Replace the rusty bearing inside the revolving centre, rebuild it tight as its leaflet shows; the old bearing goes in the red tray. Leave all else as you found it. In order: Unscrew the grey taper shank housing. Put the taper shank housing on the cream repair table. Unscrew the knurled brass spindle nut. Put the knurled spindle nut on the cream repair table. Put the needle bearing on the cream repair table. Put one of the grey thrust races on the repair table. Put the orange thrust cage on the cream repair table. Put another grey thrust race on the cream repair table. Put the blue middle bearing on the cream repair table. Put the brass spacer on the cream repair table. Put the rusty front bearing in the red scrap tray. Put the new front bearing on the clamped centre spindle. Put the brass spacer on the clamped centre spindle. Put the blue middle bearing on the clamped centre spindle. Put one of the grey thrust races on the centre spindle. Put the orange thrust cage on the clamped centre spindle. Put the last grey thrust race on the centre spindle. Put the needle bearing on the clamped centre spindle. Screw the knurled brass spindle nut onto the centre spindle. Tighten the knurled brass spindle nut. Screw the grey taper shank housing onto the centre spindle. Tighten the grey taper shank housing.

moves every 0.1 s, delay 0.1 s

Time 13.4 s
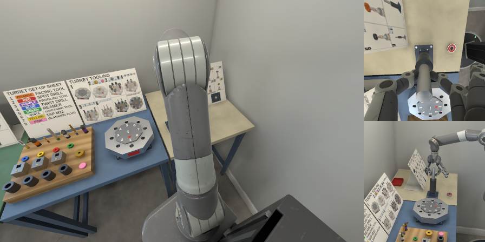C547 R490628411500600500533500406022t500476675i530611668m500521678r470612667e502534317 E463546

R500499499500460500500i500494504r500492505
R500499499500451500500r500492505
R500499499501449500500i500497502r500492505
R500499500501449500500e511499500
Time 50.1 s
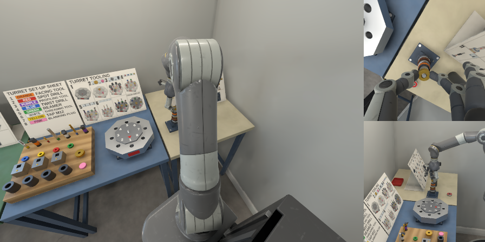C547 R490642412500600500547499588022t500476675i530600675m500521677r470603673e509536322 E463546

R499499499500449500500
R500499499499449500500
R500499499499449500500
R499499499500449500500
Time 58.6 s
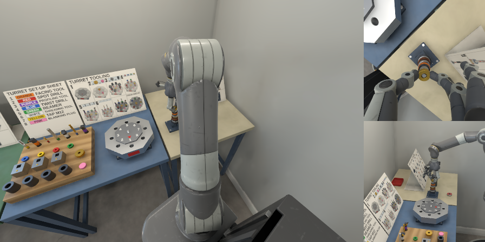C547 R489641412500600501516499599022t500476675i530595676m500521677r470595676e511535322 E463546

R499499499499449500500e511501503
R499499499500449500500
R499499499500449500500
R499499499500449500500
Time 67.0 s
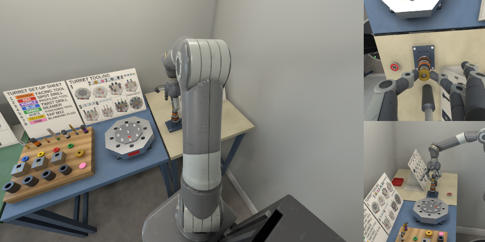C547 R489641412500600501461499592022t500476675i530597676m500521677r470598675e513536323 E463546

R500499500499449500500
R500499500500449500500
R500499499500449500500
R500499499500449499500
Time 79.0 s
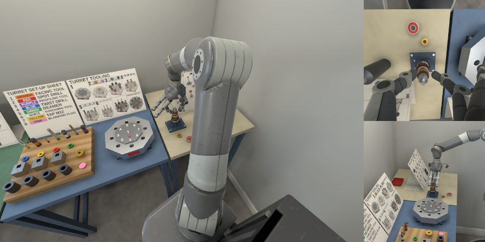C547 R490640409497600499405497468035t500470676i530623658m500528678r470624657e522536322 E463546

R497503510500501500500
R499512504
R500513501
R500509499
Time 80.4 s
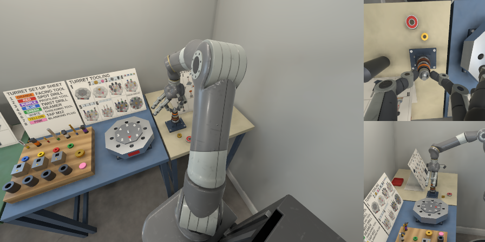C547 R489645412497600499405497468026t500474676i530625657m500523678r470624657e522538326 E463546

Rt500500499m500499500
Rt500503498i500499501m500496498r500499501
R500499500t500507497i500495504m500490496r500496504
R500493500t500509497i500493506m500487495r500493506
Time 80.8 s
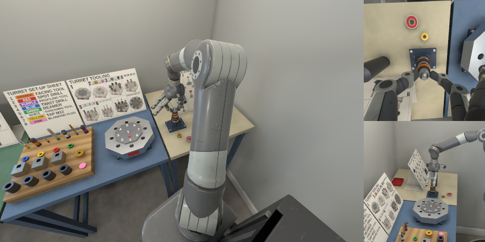C547 R489645412497600499405497468023t500475676i530624657m500522678r470624657e522538326 E463546

R500485500i500492506r500492506
R500478500i500492506r500492506
R499475501i500492506r500492506
R496482504500502500500i500492505r500492505
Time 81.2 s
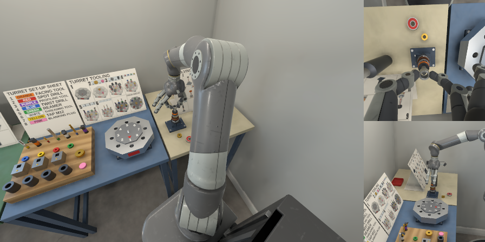C547 R489637412497600499405497468021t500476675i530615664m500521677r470615665e522537324 E463546

R491494508500503500500i500492505r500492505
R486513514499507500500i500492505r500492505
R482528519499510500500i500492504r500492505
R479538521500511500500i500492504r500492505e495521530
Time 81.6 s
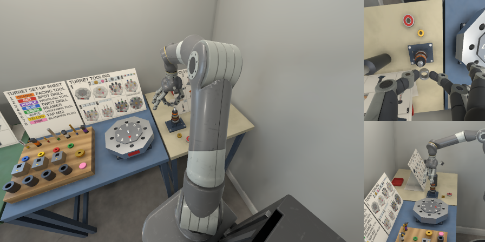C547 R484640417497600498402497478021t500476675i530604671m500521677r470604672e519540331 E463546

R477540521501511500500i500493504r500491504
R478541521501511500500
R478541521501510501500i500495503r500496502
R480543519501510501500
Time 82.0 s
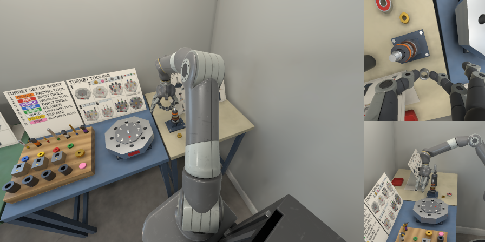C547 R475656425497600499400497493021t500476675i530598675m500521677r470595676e516549341 E463546

R484542516501509500500
R489537510501505500500
R494529505
R499519502
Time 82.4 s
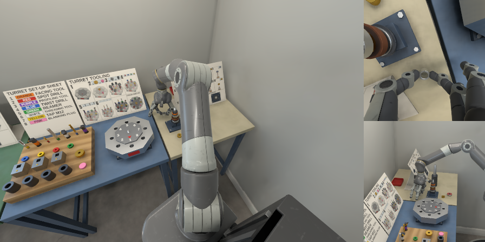C547 R469673431497600499400497503021t500476675i530595676m500521677r470595676e510560351 E463546

R500511500
R499505499
hold
hold
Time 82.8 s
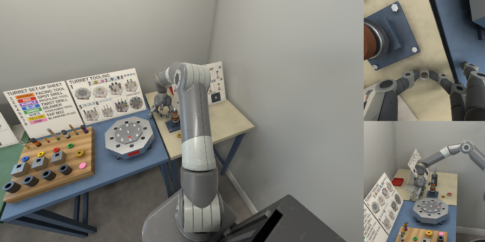C547 R468677431497600500400497503021t500476675i530595676m500521677r470595676e509562353 E463546

R500500500t500506498m500491497
Rt500502499m500497499
R500499500t500499500m500501500
R500497500t500498500m500502500
R500491500t500497500m500503500
R500484500t500495500m500504500
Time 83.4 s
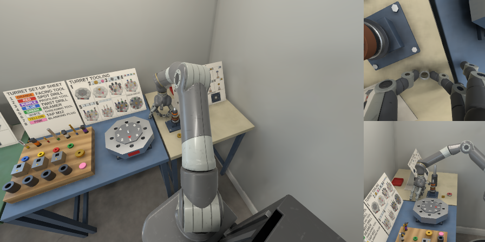C547 R468676431497600500400497503025t500475675i530595676m500524678r470595676e510561352 E463546

R501472499t500494500i500515492m500505500r500514492
R503461498i500520489m500504500r500519489
R506455495i500520488m500503500r500520488
R509454492500499500500i500515489r500517488
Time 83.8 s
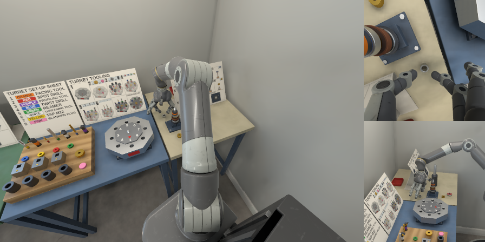C547 R469665431497600500400497503035t500470675i530607670m500528678r470606671e510557349 E463546

R515458486500494500500i500511491r500511491
R521463480499488500500r500507494
R527473474499484500500i500504496r500504497
R530483471499483500500i500502498
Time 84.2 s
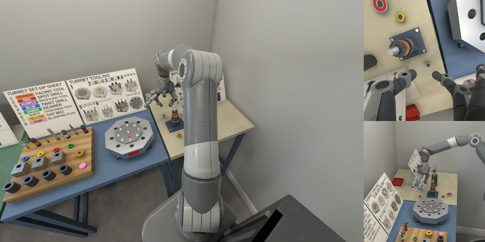C547 R475646425496600500400496493037t500469675i530622659m500529678r470622659e515547339 E463546

R527490473499485500500r500501499
R521496478499488499500
R514506486499492499500
R509514491r500503497
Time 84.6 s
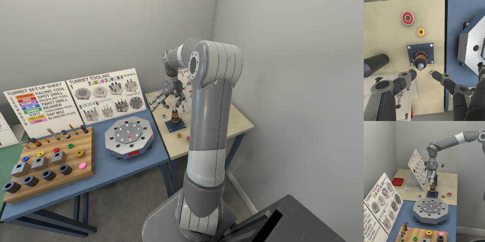C547 R488641413497600499405497470037t500469675i530624657m500529678r470622659e521538326 E463546

R505516496e506502503
R502514498
R500508500
R499503500
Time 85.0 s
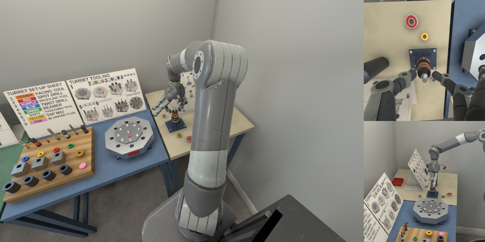C547 R489648412497600499405497469037t500469675i530624657m500529678r470622659e523539328 E463546

hold
hold
R500501500t500504500m500496500r500503497
hold
R500501499m500496500
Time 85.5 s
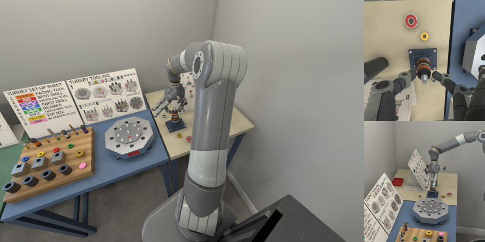C547 R489648412497600499405497469036t500469675i530624657m500529678r470622659e523539328 E463546

Rt500500501m500496500r500503497
R500500500m500499500
Rt500504499i500498502m500494498r500502498
Rt500508498i500494505m500490497r500498502
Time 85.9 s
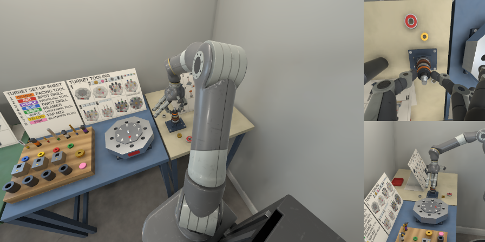C547 R489648412497600499405497469032t500470676i530624657m500525678r470621660e523539328 E463546

Rt500509497i500493506m500489496r500494505
R500499500t500509497i500492506m500488496r500492506
Ri500492506r500492506
Ri500492506r500494504
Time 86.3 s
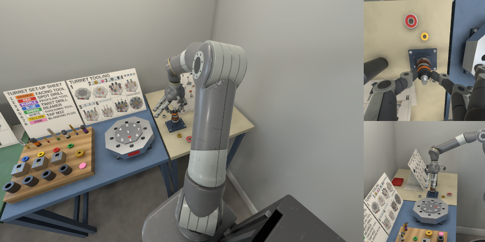C547 R489648412497600499405497469028t500473675i530617663m500524677r470615665e523539328 E463546

R500499500i500492505r500494504
Ri500492505r500495503
R500498500i500492505r500495503
R500492500i500492505r500496503
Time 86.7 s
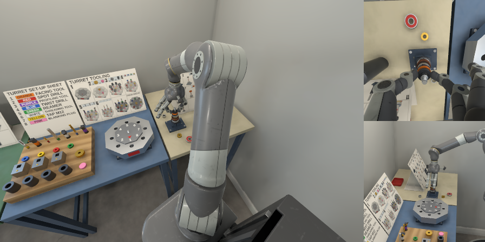C547 R489648412497600499405497469028t500473675i530608669m500524677r470608670e523539328 E463546

R500485500i500492504r500496502
R500478500
R500475499i500495502m500488497r500501499
R502479495i500496502r500498501
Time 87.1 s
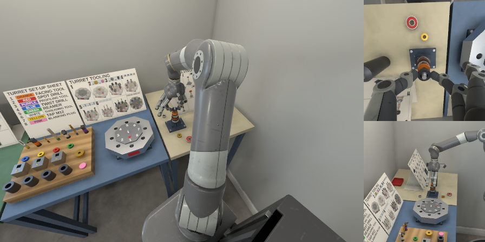C547 R489642412497600499405497469028t500473675i530598675m500524677r470602673e522537326 E463546

R504488488500499500500
R507502477500495500500
R510515467500492500500
R511525464500491500500
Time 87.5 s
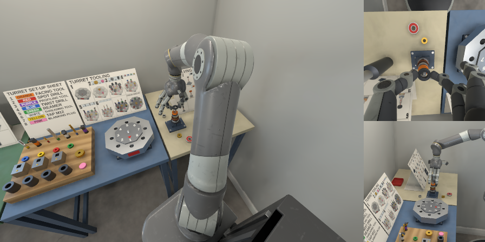C547 R492638404497600499407497464028t500473675i530594676m500524678r470601674e522532316 E463546

R510532467500492500500
R507539474499494500500
R505544481499496500500
R504547488500498500500
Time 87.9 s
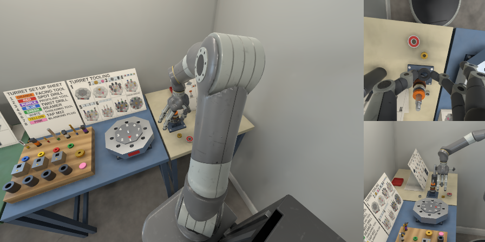C547 R496651392497600499411497454028t500473675i530594677m500524678r470600674e523531313 E463546

R502546493
R501537496
R500527498
R500517499
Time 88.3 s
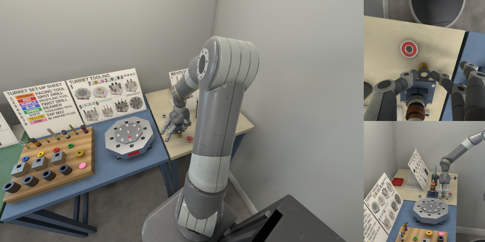C547 R497672388497600498412496453028t500473675i530594677m500524678r470600674e525536322 E463546

R500511500
hold
R500501500
hold
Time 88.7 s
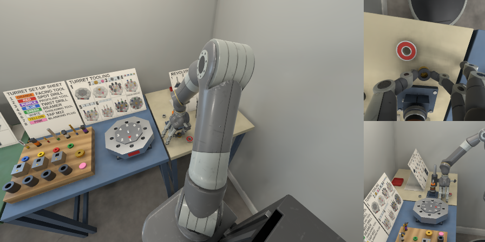C547 R497676388497600498412497453028t500473675i530594677m500524678r470600674e525537324 E463546

hold
R500499500t500504499m500494498r500499500
Rt500501500m500499500r500501500
R500498500t500498500m500501500r500501500
R500496500t500497500m500502500
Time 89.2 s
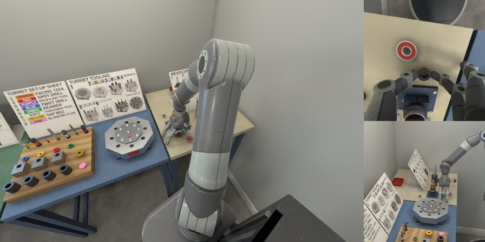C547 R497676388497600498412497453030t500472675i530594677m500526678r470601674e525537324 E463546

R500490500t500496500m500503500r500499500
R499481502t500496500m500504500
R496470512500502500500i500514493m500504500r500510493
R494462523500505500500i500517491r500518488
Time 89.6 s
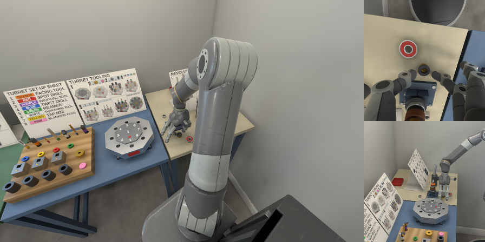C547 R496669389497600499412497453037t500468676i530595676m500529678r470600674e525535322 E463546

R491459531500507500500i500517490r500519487
R490460534499507500500i500515489r500514490
R490464534499507500500i500514489r500508493
R491470532500507500500t500499500r500504496e500508513
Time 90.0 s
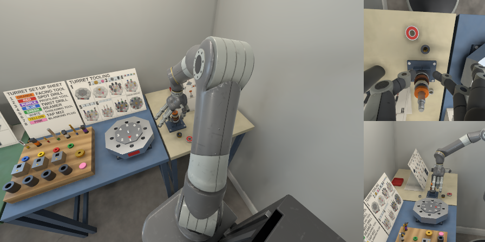C547 R492650404497600498407496464040t500467676i530618662m500531678r470622659e522535322 E463546

R493484523500506500500i500506495
R496500514r500502498
R498511507i500502499
R499515502
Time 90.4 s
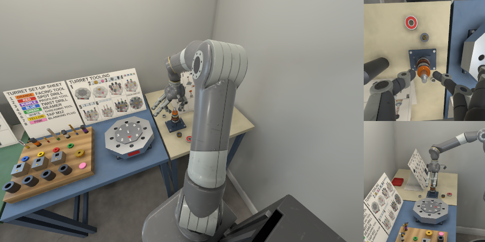C547 R489647411497600498405496469041t500466676i530624658m500531678r470624657e522538326 E463546

R500510500
hold
hold
hold
Rt500504500m500495500
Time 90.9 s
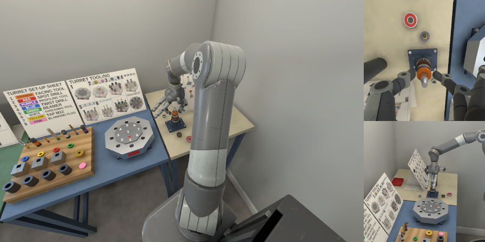C547 R489650412497600499405496468041t500466676i530625657m500531678r470624657e522539328 E463546

hold
Rt500504500m500495500
Rt500504500m500495500
Rt500501500m500497499
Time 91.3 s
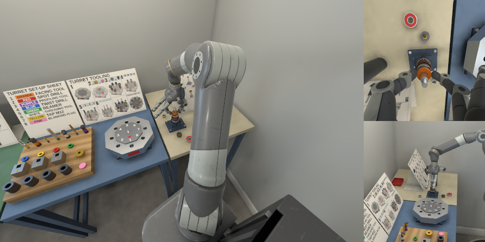C547 R489650412497600499405496468034t500469676i530625657m500527678r470624657e522539328 E463546

Rt500504499i500497502m500492497r500497503
Rt500507498i500493506m500487496r500494505
Rt500508498i500493506m500487496r500493506
Rt500509497i500492506m500487496r500492506
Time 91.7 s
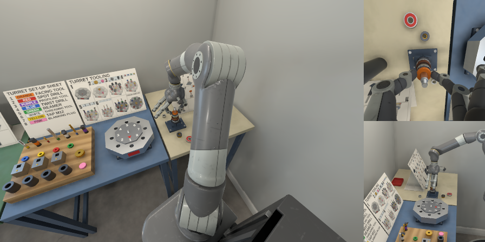C547 R489650412497600499405496468032t500470676i530620661m500525678r470621660e522539328 E463546

R500500499i500492506r500492506
R500496499i500492506r500492506
R500489500i500492505r500492505
R500480500i500492505r500492505
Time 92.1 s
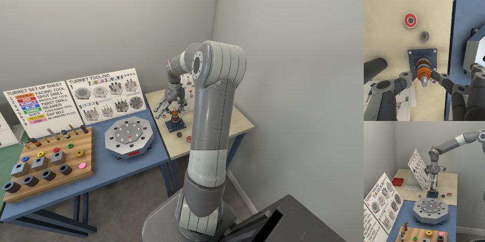C547 R489649411497600499405496469031t500471675i530611668m500525678r470611667e522539328 E463546

R500473499t500508498i500492505r500492505
R499472500i500492505r500492505
R497475503r500492504
R492486508500503500500
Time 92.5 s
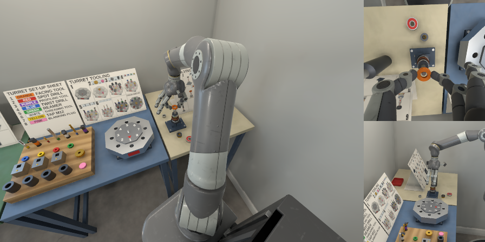C547 R489638412496600499405496468031t500471675i530601674m500525678r470602673e522537324 E463546

R486502514500507500500i500499500r500495502
R480518520500511500500
R476531524500513500500
R474538525500513500500i500498501r500498501
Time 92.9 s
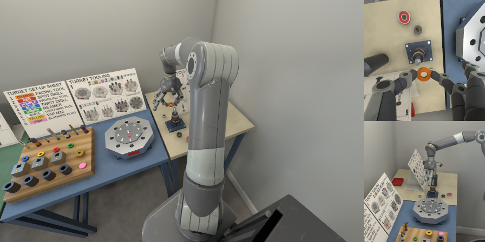C547 R482641418496600499402496481031t500471675i530599675m500525678r470596675e519540330 E463546

R474540525501513500500
R477542522501512500500
R481546518501510500500
R486544514501506501500
